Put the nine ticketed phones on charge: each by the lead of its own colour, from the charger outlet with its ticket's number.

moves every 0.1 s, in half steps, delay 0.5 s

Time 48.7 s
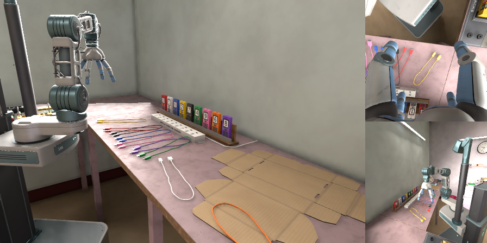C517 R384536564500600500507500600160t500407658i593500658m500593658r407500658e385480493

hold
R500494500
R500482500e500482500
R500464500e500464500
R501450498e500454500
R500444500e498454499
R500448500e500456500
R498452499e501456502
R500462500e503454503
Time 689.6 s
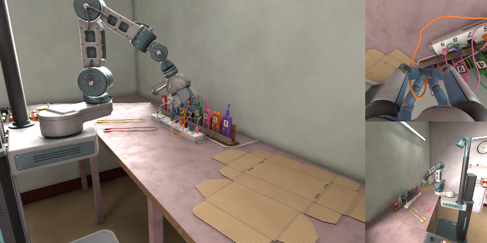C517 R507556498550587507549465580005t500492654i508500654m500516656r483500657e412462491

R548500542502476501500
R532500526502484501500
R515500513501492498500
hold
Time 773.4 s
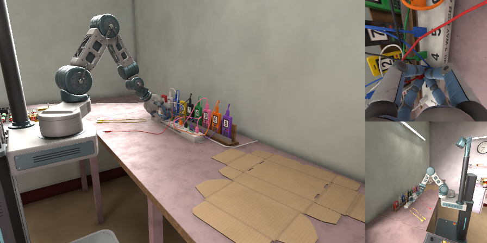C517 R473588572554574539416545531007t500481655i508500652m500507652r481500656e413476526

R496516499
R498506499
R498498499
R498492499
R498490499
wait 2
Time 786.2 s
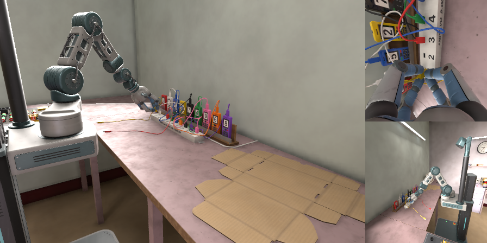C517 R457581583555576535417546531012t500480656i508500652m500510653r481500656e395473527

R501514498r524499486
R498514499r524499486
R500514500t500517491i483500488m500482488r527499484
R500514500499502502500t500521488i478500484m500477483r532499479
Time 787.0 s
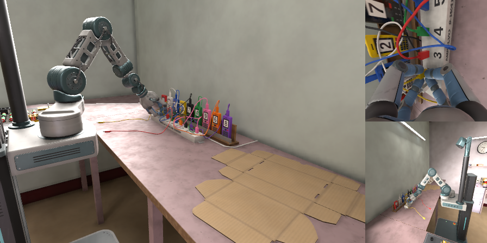C517 R467587582556575535417546532012t500479656i508500652m500510653r481500656e404478530

R498512499r547499458
R498516499t500532478r547499458
R498522499m500463464r547499458
hold
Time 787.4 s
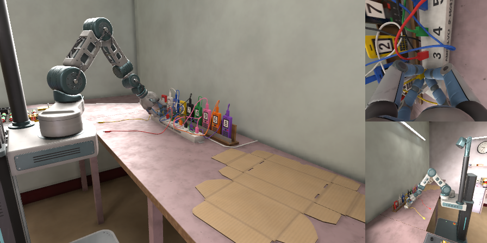C517 R467587582556575535418546533010t500480655i508500652m500510652r481500656e404478531

R499522502
R501522502
hold
hold
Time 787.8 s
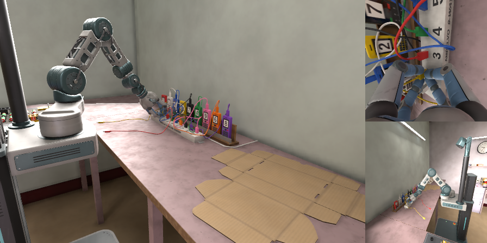C517 R467587582556575535418546533009t500481655i507500652m500509652r481500656e404478531

R500516500
hold
hold
R500520500
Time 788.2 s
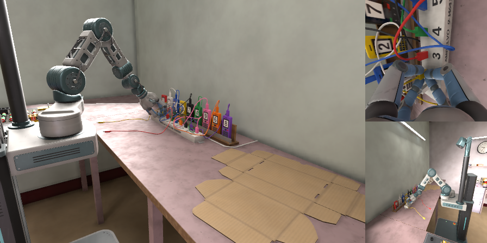C517 R467588582557574535418546534009t500481655i507500652m500509652r481500656e404479531

R500524500
R500526500
hold
hold
R500516500
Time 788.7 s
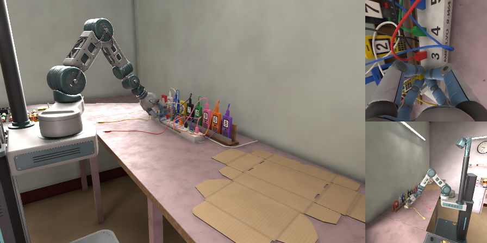C517 R467589582556575535418546533009t500480655i507500651m500509652r481500656e404479532

R500508500
R500498500
R500492500
R500492500
R500492500t500529481i468500471m500466470r543500464
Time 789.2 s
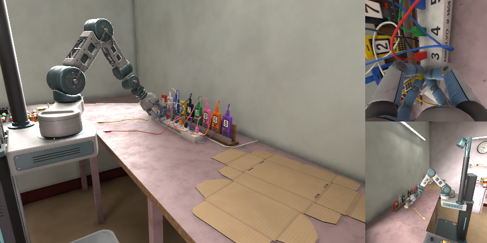C517 R467589582557574536418546534009t500480655i507500651m500509652r481500656e404479532

Rt500532477i464500465m500463464r547500458
hold
Rt500525484i471500475m500470475r538500471
R499498498t500509496i489500493m500489493r515500493
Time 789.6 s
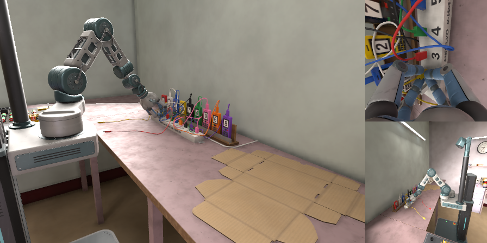C517 R467588582555576534417545533009t500481655i507500651m500509652r481500656e404478531

R499502498t500499500i501500500m500501500r499500500
Rt500498500i503500500m500502500r497500500
hold
R493498496t500500499i500500499
R488492492r501500499
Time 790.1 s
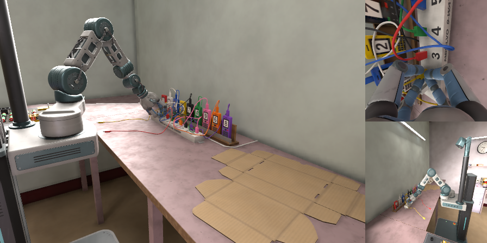C517 R467588582555576534417545533010t500480655i507500651m500509652r481500656e404478531

R475482486
R464470481r502500499
R452462479498500501500t500501500i504500501m500504501
R443458483494502505500t500500502i509500503m500508503r499500501
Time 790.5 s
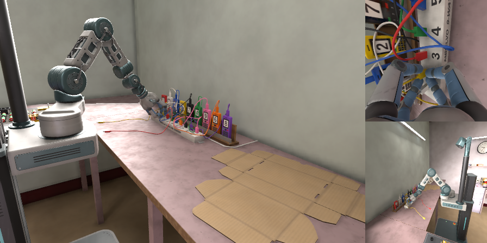C517 R466588582555576535417545533015t500477656i511500652m500512652r477500656e404478531

R433462488490506512500t500498502i511500504m500510503r497500501
R426468496488508519500i510500504m500509504
R423476506486510527500t500498501i507500503m500506502r497500501
R424480510482512532500
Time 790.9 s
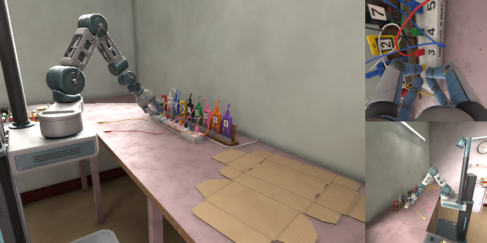C517 R460583579555576535417545533016t500477655i511500652m500513653r478500656e400475528

R421482514481512534500i503500501m500502501
R421482514483512535500t500499500
R421484512485512535500
R423486512485512535500
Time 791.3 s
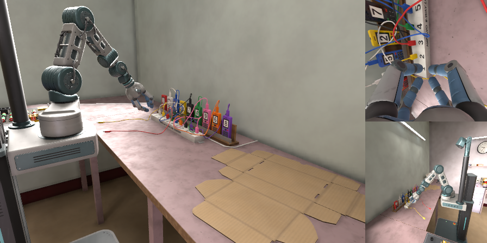C517 R446576577549583527414539534027t500476657i522500656m500522656r476500657e388469520

R423492512485512535500
R423502512485512537500e507512525
R425512513487512538500
R425522513489512536500
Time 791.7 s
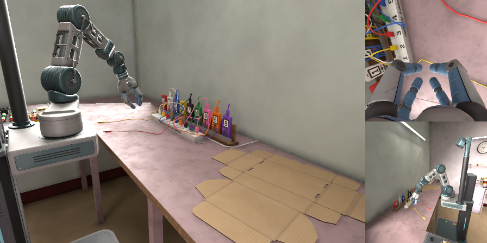C517 R428572579529595513410522538031t500475657i525500657m500525658r475500657e384468518

R428528512491512537500
R428530512490512539500
R428532512490514539500
R428532510493514538500
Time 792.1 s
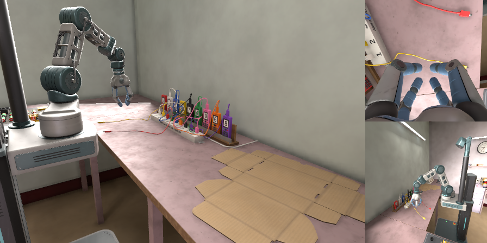C517 R411571581505600501410504544031t500474657i525500657m500525658r475500657e384469522

R431530508495512538500
R437528508495510536500
R453522509496508528500
R469516505497506518500
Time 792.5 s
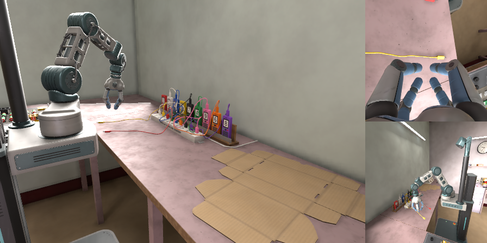C517 R395577583479598495416485553031t500474657i525500658m500525658r475500657e389473529

R483508501499504510500
R494502500501502504500
hold
R502500501
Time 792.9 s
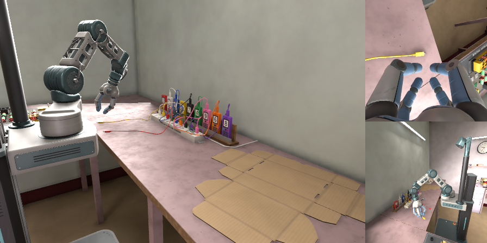C517 R380583585456590493426469560031t500474657i525500658m500525658r475500657e396480536

hold
hold
R504504495500500506500
R506508487498498512500
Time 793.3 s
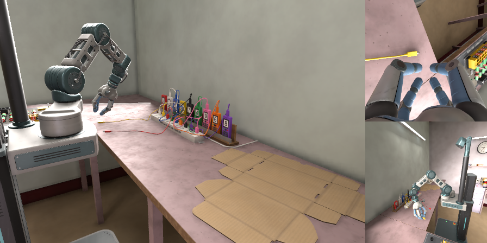C517 R377584586451587493430465562031t500474657i525500658m500525658r475500657e398483539

R513514477497498522500
R516518469495498530500
R521522467493498536500
R518522468494498534500
R512522474496498526500
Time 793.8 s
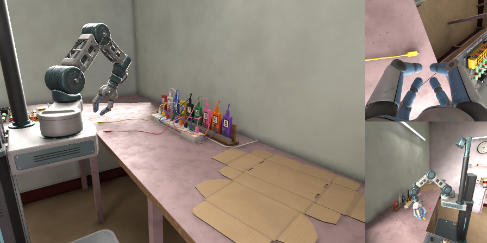C517 R377584585449586493430464562031t500474657i525500658m500525658r475500657e399483539

R507522483499498516500
R502520492
R502518499
R500514500
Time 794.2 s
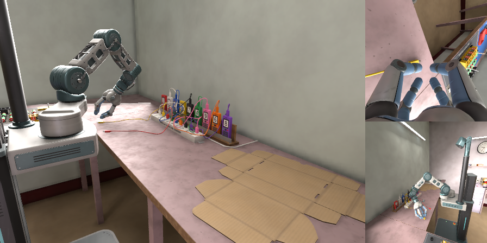C517 R380587579434574490438453562031t500474657i525500658m500525658r475500657e412491542

R500510500
hold
hold
R499506502t500496502r497500502
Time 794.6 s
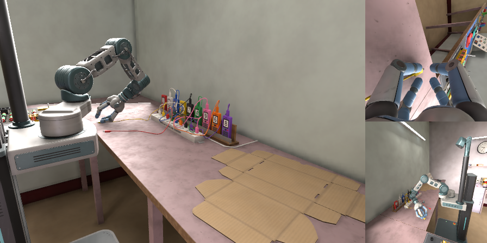C517 R381592576424564488444446562031t500474657i525500658m500525658r475500657e421499544

Rr496500502
Rt500502502i494500500m500494500r502500502
Rt500507501i490500500r507500501
Rt500503501i495500500r503500501
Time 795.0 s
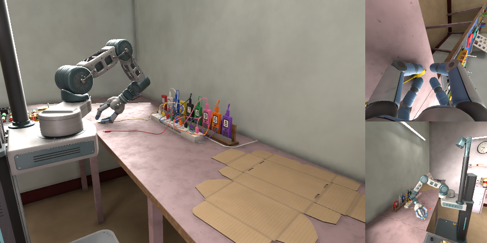C517 R381593575424564488444446562029t500477656i525500658m500525658r477500656e422500545

Rt500498501i495500500m500494500r498500501
Rt500502499i498500499m500497499r502500499
Rt500503499i496500498m500496498r504500498
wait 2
R498498499
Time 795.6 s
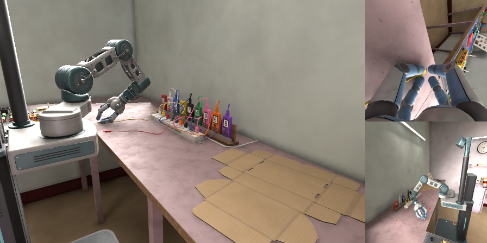C517 R382594576425564488444446562019t500482658i518500658m500520658r481500657e422500545

R498492499
R502484494
R506478487501500498500
R517478472499498496500
R526482456500498492500e491464468
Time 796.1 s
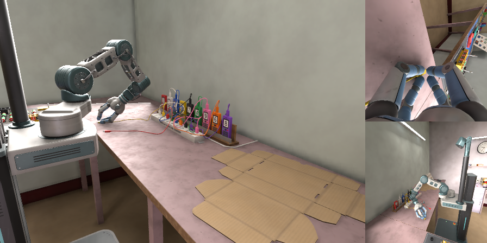C517 R382594576425564488444446562014t500482657i515500656m500515656r481500657e422500545

R536486444501498490500e488460457
R538488436501496490500
R541490435501494490500
R540490437502494488500
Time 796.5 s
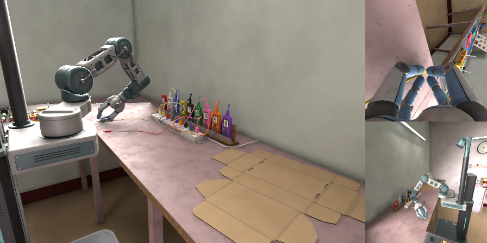C517 R382591575425565488443446562015t500482658i515500656m500515656r481500657e421497543

R537490438502496488500
R534490441501496490500
R528492456500496492500
R519496472500498494500
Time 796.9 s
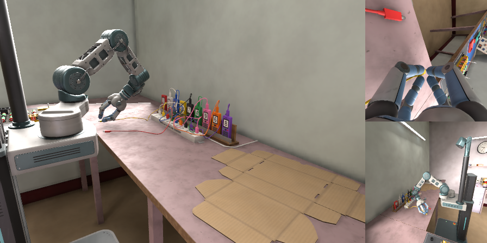C517 R389588563429570488439449561015t500482658i515500656m500515656r481500657e419489535

R508498486
hold
hold
hold
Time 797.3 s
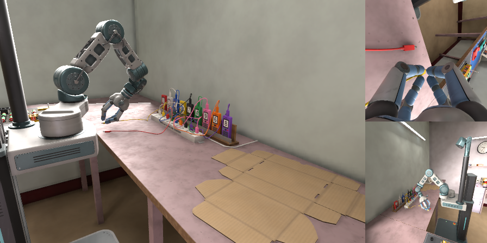C517 R397586550435575487434453558015t500482658i515500656m500515656r481500657e417480526

R502504492499500504500
R506510481497500510500
R512518468497502518500
R516524461496504522500
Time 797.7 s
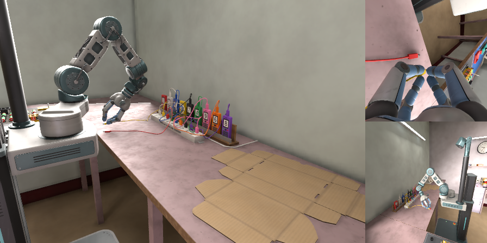C517 R399585547437577487432454558015t500482658i515500656m500515656r481500657e417478523

R512524466497504518500
R507522477498502512500
R501522490
R502520499499500502500
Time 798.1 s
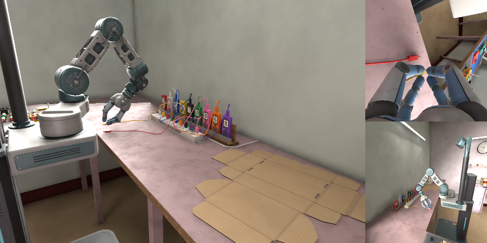C517 R400586545435574486434453558015t500482658i515500656m500515656r481500657e419479523

R502516501
R500514500
R500510500
hold
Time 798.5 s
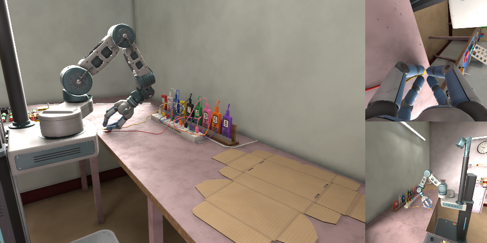C517 R402591538425565486442446561015t500482658i515500656m500515656r481500657e431486523

hold
Rt500505498i495500498m500495498r508500497
R500504500t500514492i481500488m500481488r523500487
R500496500499502496500t500525484i467500475m500467475r537500474
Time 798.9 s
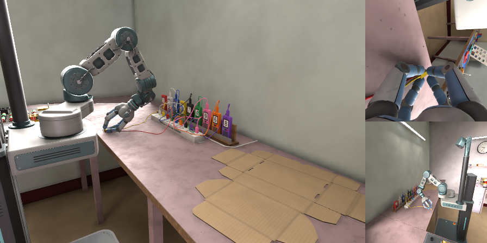C517 R402594538424564486442445561014t500482657i515500656m500515656r481500657e433488524

R499482502500500492500t500530479i464500469m500464469r544500464
R503460505503498484500t500527482i469500474m500469474r541500468
R512444510505498476500t500522487i476500482m500475482r535500476
R528436519507496471500t500516491i483500488m500482488r528500483
R544434528505492468500t500514493i486500491m500486491r524500486
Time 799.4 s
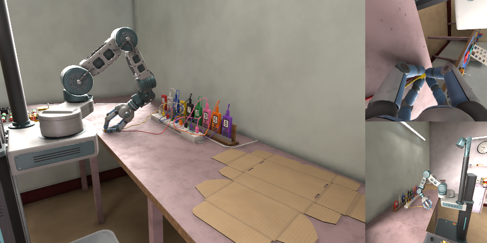C517 R402594538425564486442446561007t500483656i509500653m500510653r482500656e433488524

R556434538506490466500t500517490i482500487m500481487r529500481
R561436541508490465500t500520488i477500483m500477483r534500477e432474482
R563436540509490463500t500523485i473500479m500473479r537500473e439478482
R561436539511488464500t500526483i470500475m500470475r541500468e447480482
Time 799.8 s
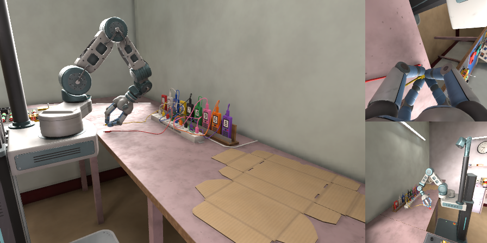C517 R404585539434574487435453559005t500484656i508500652m500509652r483500656e423479521

R565438541511488464500t500528481i467500471m500467471r544500464
R565440541511490464500t500525483i470500475m500470475r540501468
R565444541513490462500t500528481i467500471m500467471r543501464
R565450541513490462500
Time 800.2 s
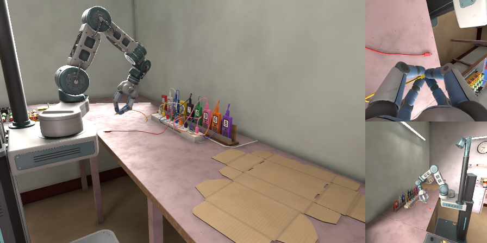C517 R417572547456589488421468552006t500484656i508500652m500509653r482500656e408470515

R565466541513490464500
R565482541515488465500r544501463
R568496539515488463500
R568504537515490463500
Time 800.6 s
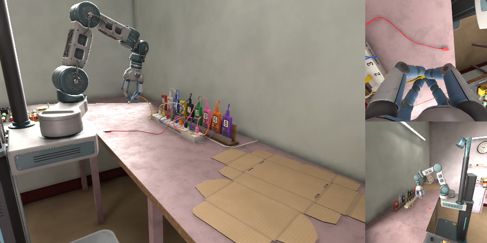C517 R431559556482598494411487543005t500485656i508500652m500509652r483500656e398466512

R568510539517490463500
R569510540519490464500
R569510540519490464500
R568510539519490466500
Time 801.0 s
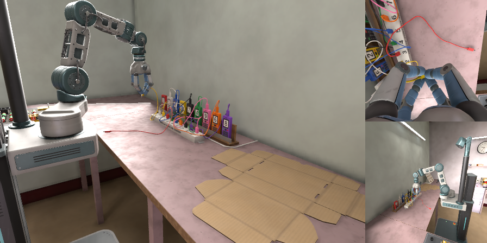C517 R446552565508600504407506536005t500485656i507500652m500509652r483500656e394465511

R566510539518490468500
R563510534517490470500e514512517
R549508525516492476500
R530506517511494484500
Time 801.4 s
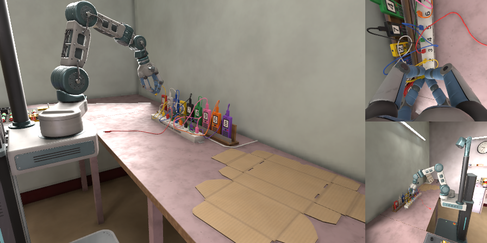C517 R461553573532593518409526531005t500485656i507500652m500509652r483500656e395466512

R514506508507498492500
R506504502503500497500t500525484i470500474m500469474r542501466
Rt500520488i476500481m500475481r536501473
Rt500515492i483500488m500482488r529502481
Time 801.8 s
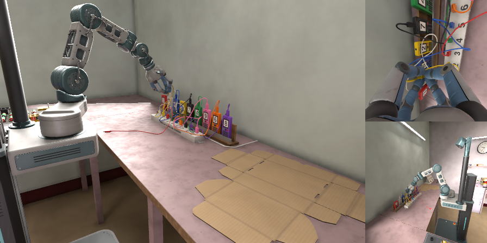C517 R475554581550581531414542529005t500485655i507500652m500509652r483500656e398467515

Rt500511495i489500493m500488493r523502486
R500500500r524502486
R504502499t500514493i485500491m500485490r526502484
R513504498i484500490m500484489r527502483
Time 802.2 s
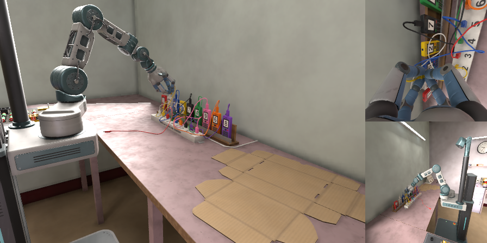C517 R478555583553577535416545529005t500484656i507500652m500509652r483500656e399468516

R526508495498498499500r527502483
R542512494r527502483
R552514493r527502483
R555516491499498498500r527502483
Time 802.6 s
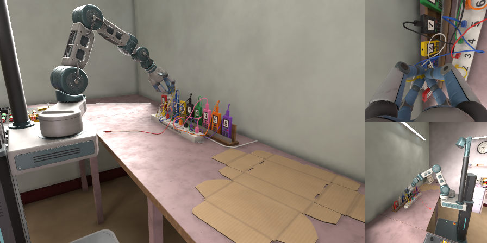C517 R478555583553577535416545529007t500483657i509500653m500510653r482500656e399468516

R548516492r527502483
R537516494r527502483
R524514497r527502483
R509516497r527502483
